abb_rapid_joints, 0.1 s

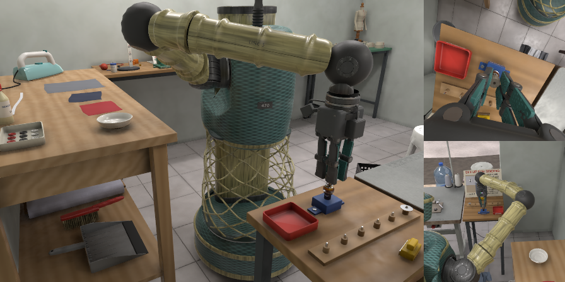R joints 115 26 69 91 -67 -81 -144, 790 -35 94, 0 0 -100, -38 93 0, 18. Torso joints 405. Base. Camera 1363 -382 420, -92 13 -38, 15 99 -1
MoveAbsJ [115.2,26.4,68.9,90.6,-67.4,-81.3,-143.9], vmax, fine, tool0;
g_MoveTo 18.2;
Set_torso [405.3];
Set_base [0.0,0.0,0.0];

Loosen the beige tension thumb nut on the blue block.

MoveAbsJ [114.2,26.7,70.4,90.6,-68.4,-82.4,-156.5], vmax, fine, tool0;
g_MoveTo 9.0;
Set_torso [403.8];
